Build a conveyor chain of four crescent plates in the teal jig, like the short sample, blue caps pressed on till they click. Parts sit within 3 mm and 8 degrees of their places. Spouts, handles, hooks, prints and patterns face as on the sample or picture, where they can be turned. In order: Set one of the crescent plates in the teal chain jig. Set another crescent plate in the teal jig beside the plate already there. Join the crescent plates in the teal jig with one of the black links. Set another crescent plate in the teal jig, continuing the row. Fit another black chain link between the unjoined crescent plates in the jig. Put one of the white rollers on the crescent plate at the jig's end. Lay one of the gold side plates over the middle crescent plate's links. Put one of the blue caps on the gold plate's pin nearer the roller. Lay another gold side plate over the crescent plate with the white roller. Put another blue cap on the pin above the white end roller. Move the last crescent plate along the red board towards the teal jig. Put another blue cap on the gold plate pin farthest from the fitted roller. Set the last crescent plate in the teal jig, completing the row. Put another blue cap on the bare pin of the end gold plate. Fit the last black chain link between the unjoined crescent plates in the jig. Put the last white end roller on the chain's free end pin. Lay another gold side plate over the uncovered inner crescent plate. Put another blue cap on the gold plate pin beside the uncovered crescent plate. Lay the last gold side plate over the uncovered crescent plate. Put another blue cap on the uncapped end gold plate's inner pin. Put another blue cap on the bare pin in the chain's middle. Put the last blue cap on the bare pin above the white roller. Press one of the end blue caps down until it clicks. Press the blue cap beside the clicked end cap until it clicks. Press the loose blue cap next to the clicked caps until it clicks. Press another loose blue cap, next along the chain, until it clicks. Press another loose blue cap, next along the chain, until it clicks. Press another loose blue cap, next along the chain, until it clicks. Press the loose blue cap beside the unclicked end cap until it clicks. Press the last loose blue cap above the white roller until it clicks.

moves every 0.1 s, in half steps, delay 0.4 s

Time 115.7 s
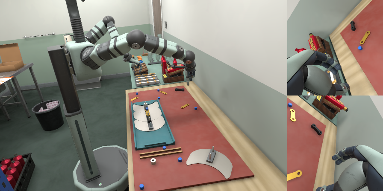C525 R559611516500600499536501593061t512503605i520576605m505576606r492534556e487534479 L475613598499600499404499470029t512481604i520440605m505440605r492466555e429518631

B490475510
B495488505
B497492503
B492484506
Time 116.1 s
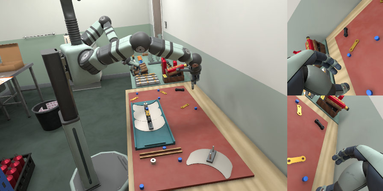C525 R563612501499600500531500595061t512503605i520576605m505576606r492534556e493534463 L474612579499600501406499465029t512481604i520440605m505440605r492466555e426518612

B485469512
B479458517
B477452518
B477452518
